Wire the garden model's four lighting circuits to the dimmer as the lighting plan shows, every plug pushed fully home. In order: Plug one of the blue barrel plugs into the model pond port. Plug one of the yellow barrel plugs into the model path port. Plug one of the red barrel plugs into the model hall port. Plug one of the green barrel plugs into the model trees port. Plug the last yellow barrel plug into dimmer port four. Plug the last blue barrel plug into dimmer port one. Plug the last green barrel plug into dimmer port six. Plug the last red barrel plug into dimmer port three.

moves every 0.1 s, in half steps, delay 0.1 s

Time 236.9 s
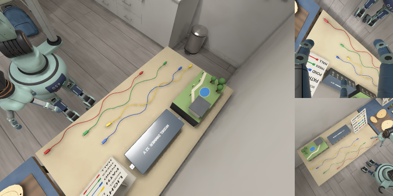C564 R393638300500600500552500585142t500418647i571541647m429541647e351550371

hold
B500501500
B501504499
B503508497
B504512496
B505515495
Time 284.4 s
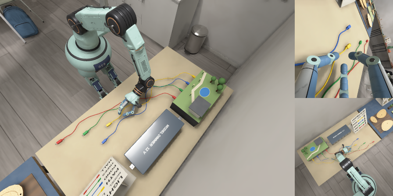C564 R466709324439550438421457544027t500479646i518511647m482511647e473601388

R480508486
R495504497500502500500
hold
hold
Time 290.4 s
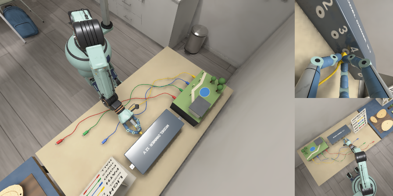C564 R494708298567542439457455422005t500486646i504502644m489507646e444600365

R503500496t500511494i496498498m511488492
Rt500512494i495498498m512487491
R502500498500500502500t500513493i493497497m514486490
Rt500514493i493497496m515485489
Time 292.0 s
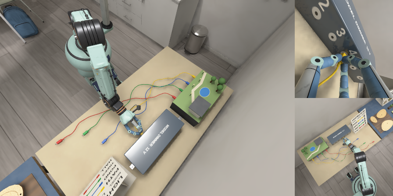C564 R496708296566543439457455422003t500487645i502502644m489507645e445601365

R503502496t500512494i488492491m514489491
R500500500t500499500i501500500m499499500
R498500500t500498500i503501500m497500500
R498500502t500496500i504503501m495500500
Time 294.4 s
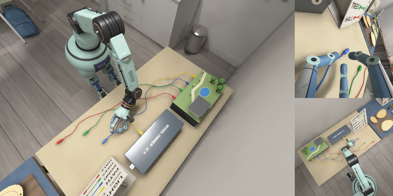C564 R458708297453549427414457527026t500478646i518510646m481511647e462602376

R491510494502514500500
R496502497
R500500500
hold
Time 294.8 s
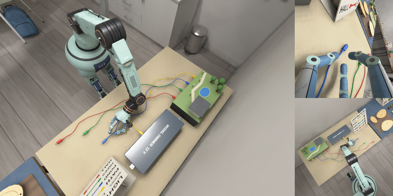C564 R456710297444550434418456537026t500478646i518510646m481511647e463606375

R498500498
R488500487
R479502475498502500500
R470506465500504500500
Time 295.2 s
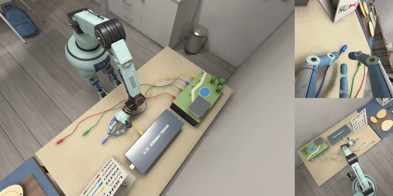C564 R454710295444550434418457537026t500478646i518510646m481511647e463606374

R467510461500504500500
R471514463500504500500
R475518472
R484518480500502500500
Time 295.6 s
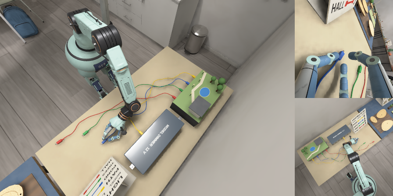C564 R448713287441550436419456540026t500478646i518510646m481511647e459610369

R490518488t500505500i496498500m505498500
R495514495
R498508500t500505500i496498500m505497500
R500506500t500505500i496498500m505497500
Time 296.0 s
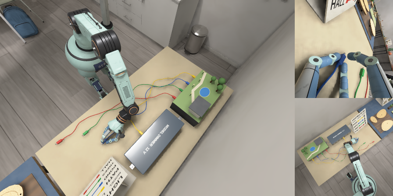C564 R446716285441550437420456541019t500483646i515509646m485509647e458614367

R502506500t500505500i496498500m505497500
Rt500499500i496498500m500499499
R500504500i496497500m499499499
Ri496497500
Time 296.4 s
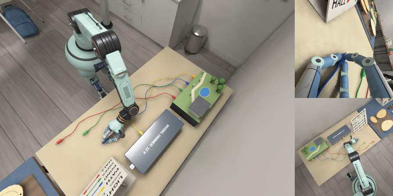C564 R446717285441550436420457541013t500485647i511506647m487509647e458614367

Ri496497500
Ri495498500
Rt500499500i499500499m501498499
Rt500503499i496498497m505495497
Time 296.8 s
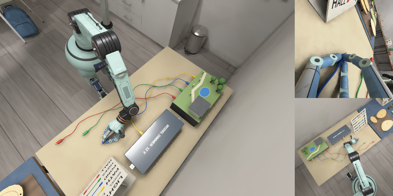C564 R446717285441550436420457541009t500485646i506503646m487509646e458615367

Rt500507497i493496494m509493495
R502500500t500510496i489494493m512491493
R505490505t500511494i488493492m514490491
R514478511500498500500t500511494m514490491
R528472524498492500500t500508497i495496497m510492495
R541472537498482500500t500507497m510492494
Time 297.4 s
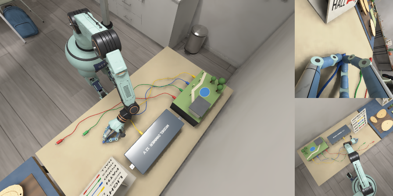C564 R447715286441550436419457540005t500486645i503502644m489508646e459613368

R556476553498468500500
R565478560498456500500t500508496i494497497
R572482566498448502500
R578486569498446502500t500510495i493496496m511491493
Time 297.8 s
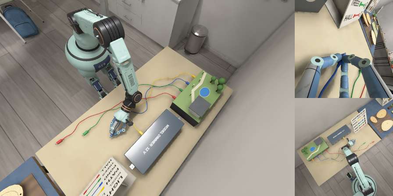C564 R459710296457549424412457522006t500486646i504502645m489508646e462602376

R580490568496446499500t500511494i492495494m512490492
R582492566496444499500t500512494i490494494m514489491
R581494564498444500500
R581496562498444500500t500512494i491495494m514488491
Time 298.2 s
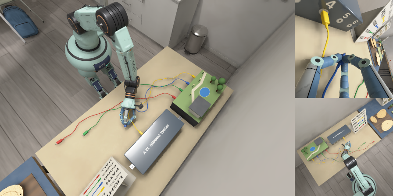C564 R478707310491546412411457486005t500486646i504502644m489508646e466595384

R583498560496444499500
R584498556496444499500
R587500553496442499500
R582502546496444499500
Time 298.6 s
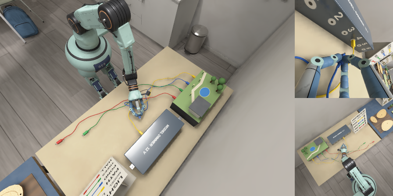C564 R497706324528545415424456452005t500486646i504501645m489508646e468593388

R577504534496444499500
R565502520496448499500
R550504504498462500500
R538504496498476500500i492495495m513487490
